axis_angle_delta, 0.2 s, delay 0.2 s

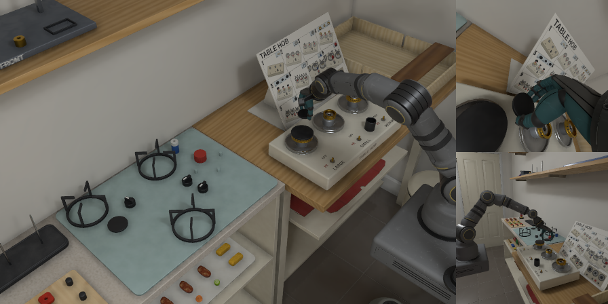R 600 -74 147, 1 -1 -100, 85 -53 2, 41, tips 12 9 105, 18 63 105, 3 60 105. Base. Camera -155 1048 1159, 53 -53 -66, -72 -69 -3

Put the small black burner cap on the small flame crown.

position: 0.0 0.0 0.0; gripper: 2.6; thumb: 0.1 1.3 -0.1; index: -0.1 -0.9 -0.1; middle: 0.0 -0.3 -0.1
base: -1.9 -7.8 0.1
